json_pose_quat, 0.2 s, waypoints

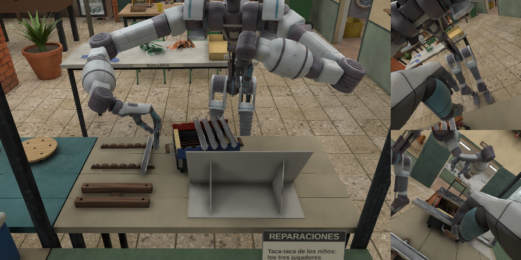R 611 -285 157, -6 38 -92, -26 89 38, 0, tips 22 53 152, 30 70 154, 6 72 154. L 387 85 287, 0 2 -100, 95 31 1, 35, tips 21 -30 153, 30 -86 155, 5 -86 155. Base. Camera 1774 147 892, -84 -17 -52, -19 98 -2
{"right": {"position": [0.611, -0.285, 0.157], "rotation": [0.005, 0.133, -0.971, -0.197], "gripper": 0.000, "thumb": [0.022, 0.053, 0.152], "index": [0.030, 0.070, 0.154], "middle": [0.006, 0.072, 0.154]}, "left": {"position": [0.387, 0.085, 0.287], "rotation": [0.007, -0.587, -0.810, -0.009], "gripper": 0.035, "thumb": [0.021, -0.030, 0.153], "index": [0.030, -0.086, 0.155], "middle": [0.005, -0.086, 0.155]}, "base": [0.000, 0.000, 0.000]}

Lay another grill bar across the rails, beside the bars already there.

{"right": {"position": [0.602, -0.223, 0.182], "rotation": [0.002, 0.156, -0.967, -0.203], "gripper": 0.001, "thumb": [0.024, 0.064, 0.148], "index": [0.030, 0.059, 0.151], "middle": [0.006, 0.067, 0.152]}, "left": {"thumb": [0.022, -0.029, 0.153]}}
